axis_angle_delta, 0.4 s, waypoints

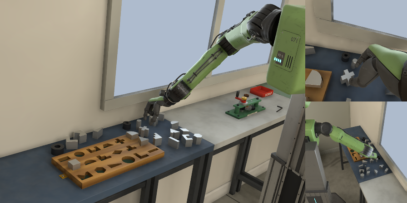R 254 -572 74, 32 1 -95, 5 -100 1, 21, tips 15 21 124, 15 72 126, 6 43 75, -10 40 66. Camera 977 817 786, -43 -82 -37, -90 42 12

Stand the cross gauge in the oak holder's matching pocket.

position: 1.5 0.1 -2.9; rotation: 0.44 0.56 0.70 0.7; gripper: 2.2; thumb: 0.0 0.0 0.0; index: 0.0 0.0 0.0; middle: 0.0 0.1 -0.1; ring: 0.0 0.0 0.0
